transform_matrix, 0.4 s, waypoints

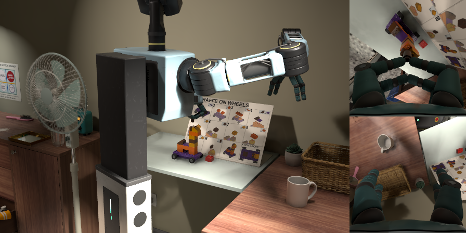R 491 -256 388, 0 0 -100, 0 100 0, 112, tips 19 -66 131, 19 66 131, -19 66 131, -19 -66 131. L 411 190 200, -5 -9 -99, 90 -44 -1, 5, tips 19 10 109, 19 -12 109, -19 -6 107, -19 6 107. Base. Camera -842 -1188 721, 61 75 -26, 77 -64 0
right matrix: -1.000 0.000 -0.002 0.491 0.000 1.000 0.000 -0.256 0.002 0.000 -1.000 0.388; gripper: 0.112; thumb: 0.019 -0.066 0.131; index: 0.019 0.066 0.131; middle: -0.019 0.066 0.131; ring: -0.019 -0.066 0.131
left matrix: 0.439 0.897 -0.052 0.411 0.892 -0.442 -0.090 0.190 -0.104 -0.007 -0.995 0.200; gripper: 0.005; thumb: 0.019 0.010 0.109; index: 0.019 -0.012 0.109; middle: -0.019 -0.006 0.107; ring: -0.019 0.006 0.107
base: 0.000 0.000 0.000

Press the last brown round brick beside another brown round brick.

right matrix: -1.000 0.001 -0.001 0.491 0.001 1.000 0.000 -0.256 0.001 0.000 -1.000 0.388
left matrix: 0.449 0.892 -0.049 0.409 0.887 -0.452 -0.097 0.188 -0.108 0.000 -0.994 0.182; gripper: 0.000; thumb: 0.019 0.004 0.105; index: 0.019 -0.003 0.103; middle: -0.019 -0.001 0.104; ring: -0.019 0.001 0.104
